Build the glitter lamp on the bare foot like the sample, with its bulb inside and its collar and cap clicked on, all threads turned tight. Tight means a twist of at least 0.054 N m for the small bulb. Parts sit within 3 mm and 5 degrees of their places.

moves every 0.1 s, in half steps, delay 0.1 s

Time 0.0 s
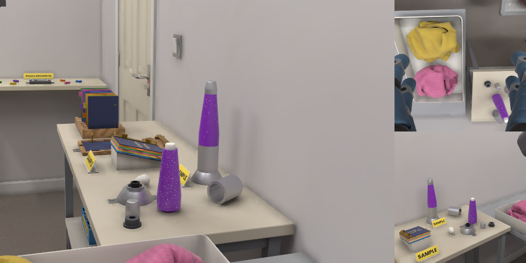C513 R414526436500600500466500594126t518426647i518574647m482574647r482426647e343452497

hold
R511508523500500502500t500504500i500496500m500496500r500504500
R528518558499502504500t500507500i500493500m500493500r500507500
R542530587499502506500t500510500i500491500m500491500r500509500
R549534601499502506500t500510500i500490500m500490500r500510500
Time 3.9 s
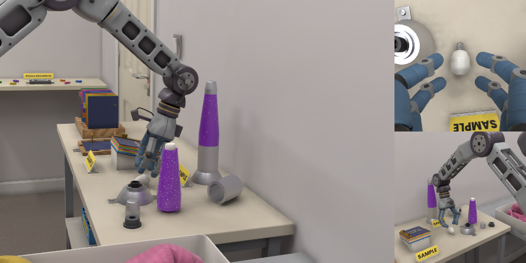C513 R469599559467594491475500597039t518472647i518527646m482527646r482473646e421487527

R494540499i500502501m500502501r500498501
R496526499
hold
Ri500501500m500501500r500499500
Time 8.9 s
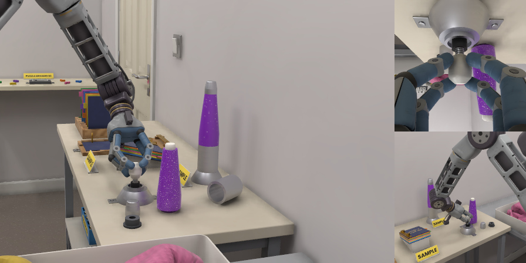C513 R464591535531567432591499541015t519484646i518515646m482513646r482486646e401477536

R498502498505488503500t500499500i500501500m500501500r500499500
R499500496516462512500t500499500i500501500m500502500r500498500
R497498493530432521500t500497500i500503500m500504500r500496500
R498496491532418530500t500495500i500504500m500506501r500495501
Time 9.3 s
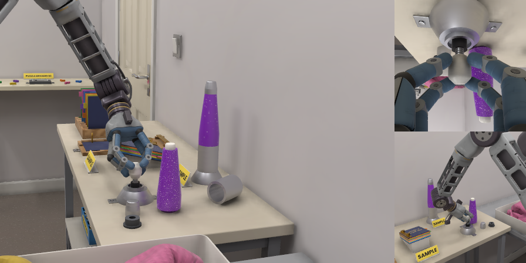C513 R464591535534569436588500547018t519483646i518517646m482513645r482485646e398473533

R498496491529418533500i500503500m500505500r500496500
R501496494522430530500t500499500
R501496494515446526500i500501500m500503500r500498500
R503498497509454523500i500501500
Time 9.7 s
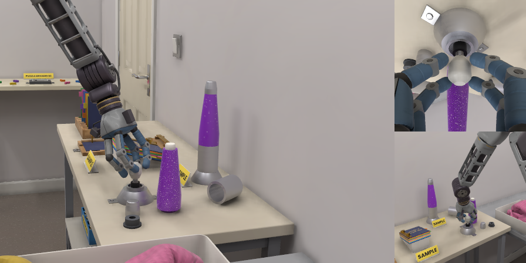C513 R464591534541588478546501589026t519478646i518520646m482519646r482479646e389462516

R503496497508456520500t500499500m500502501
R505498497505456522500i500501500
R504500499503456523500
R504500499501456525500
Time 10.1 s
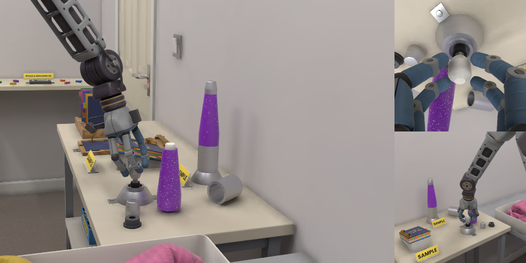C513 R464590534532595494517500599027t519478646i518521646m482522646r482479646e389461510

R502498498501454523500
R504500499497444530500
R504500501492428537500
R505500503491436533500
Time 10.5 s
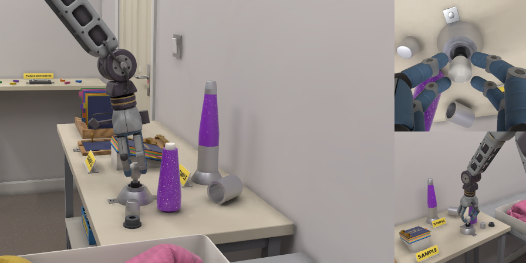C513 R464590534518598502489500599028t519478646i518522646m482522647r482479646e394462508

R502500502496464518500
R500500500
hold
hold
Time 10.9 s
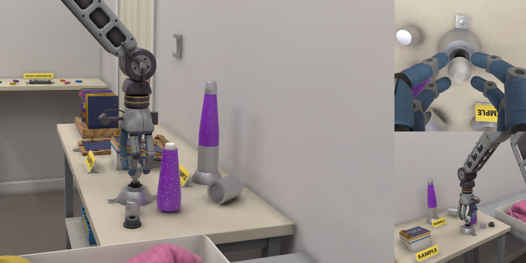C513 R465590534500600500456499590028t519478646i518522646m482522647r482479646e400466509

R500500500498502500500t499503500i500497500m500496500r500503500
R500500500498504500500t499506500i500493500m500493500r500506500
R498500500500504500500t500509500i500490500m500490500r500509500
R498500498500504500500t500504500i500496500m500495500r500504500
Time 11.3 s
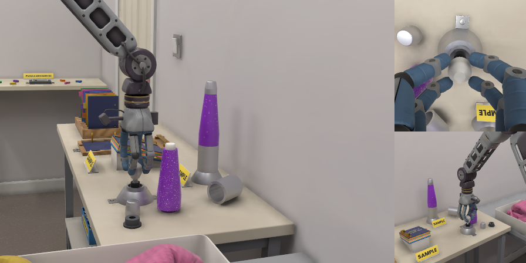C513 R465590534500600500457500590019t518482646i518517646m482518647r482482646e400466509

R498500498500512500500t500504500i500495500m500495500r500504500
R500500500500522500500t500501500i500499500m500498500r500501500
R500500500500548500500t500504499i500494498m500494498r500506498
R500502500500584500500t500504498i500493497m500492496r500507497
